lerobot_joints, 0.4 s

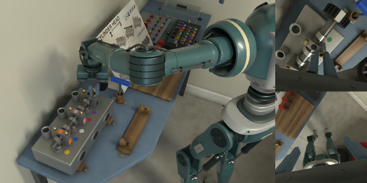R joints 120 32 -87 112 -59 97 -97, 342 -86 416, 0 0 -100, 0 -100 0, 110. L joints 38 107 -63 101 100 -65 149, 283 575 174, 0 0 -100, -43 -90 0, 12. Torso joints 476. Base. Camera -415 815 942, 59 -37 -72, -47 -88 7
{"right_j1.pos": 119.7, "right_j2.pos": 32.3, "right_j3.pos": -87.1, "right_j4.pos": 112.3, "right_j5.pos": -59.4, "right_j6.pos": 97.1, "right_j7.pos": -97.4, "right_grip.pos": 100, "left_j1.pos": 38.4, "left_j2.pos": 107.2, "left_j3.pos": -62.6, "left_j4.pos": 100.7, "left_j5.pos": 99.8, "left_j6.pos": -65.3, "left_j7.pos": 149.3, "left_grip.pos": 11, "t1.pos": 476.4, "forward.pos": 0.0, "left.pos": 0.0, "turn_left.pos": 0.0}

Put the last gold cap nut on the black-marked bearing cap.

{"right_j1.pos": 119.7, "right_j2.pos": 32.1, "right_j3.pos": -87.2, "right_j4.pos": 112.0, "right_j5.pos": -59.4, "right_j6.pos": 97.1, "right_j7.pos": -97.5, "right_grip.pos": 100, "left_j1.pos": 38.3, "left_j2.pos": 106.3, "left_j3.pos": -63.8, "left_j4.pos": 100.2, "left_j5.pos": 99.3, "left_j6.pos": -64.2, "left_j7.pos": 127.1, "left_grip.pos": 0, "t1.pos": 476.2, "forward.pos": 0.0, "left.pos": -0.2, "turn_left.pos": 0.0}
